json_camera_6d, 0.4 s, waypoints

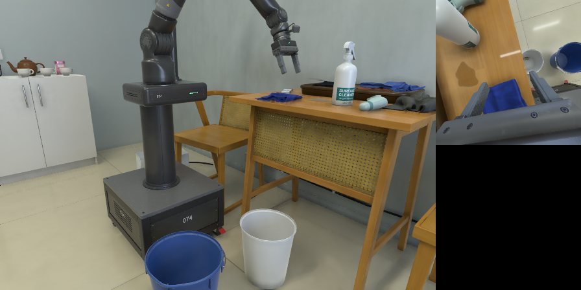R 299 -307 1124, 25 97 -3, -78 19 -60, 83. Camera 929, 0 -95 -30
{"arm": {"position": [0.299, -0.307, 1.124], "rotation": [0.572, -0.175, -0.801, -0.780, 0.187, -0.598], "gripper": 0.083}}

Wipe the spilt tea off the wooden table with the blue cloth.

{"arm": {"position": [0.335, -0.326, 1.170], "rotation": [0.557, -0.288, -0.779, -0.765, 0.190, -0.616], "gripper": 0.083}}
